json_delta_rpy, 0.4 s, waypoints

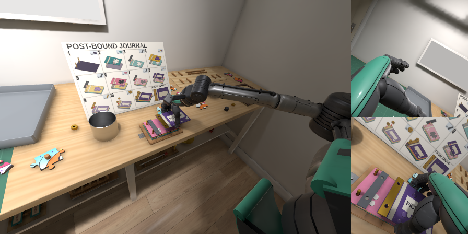R 520 -342 53, -1 1 -100, 100 -3 -1, 86, tips 15 -3 124, 21 97 125, 4 98 125, -12 98 122, -28 93 108. L 363 393 286, 69 -71 -14, -69 -60 -41, 96, tips 15 12 123, 21 -106 124, 4 -106 125, -13 -107 122, -28 -104 102. Base. Head -37 29. Camera 181 -54 440, 56 -52 -64, -58 -80 15

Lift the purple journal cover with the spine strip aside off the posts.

{"right": {"position": {"x": -0.7, "y": -1.5, "z": -0.8}, "grip": 0.73, "thumb": {"thumb_x": 0.0, "thumb_y": 11.7, "thumb_z": 1.0}, "index": {"index_x": -0.1, "index_y": -7.1, "index_z": 1.0}, "middle": {"middle_x": 0.1, "middle_y": -3.6, "middle_z": 0.1}, "ring": {"ring_x": 0.0, "ring_y": -1.3, "ring_z": 0.2}, "little": {"little_x": 0.0, "little_y": 0.9, "little_z": 0.2}}, "left": {"position": {"x": 0.0, "y": 0.2, "z": -0.1}}, "base": {"forward": 0.0, "left": 0.1, "turn_left": 0.0}}
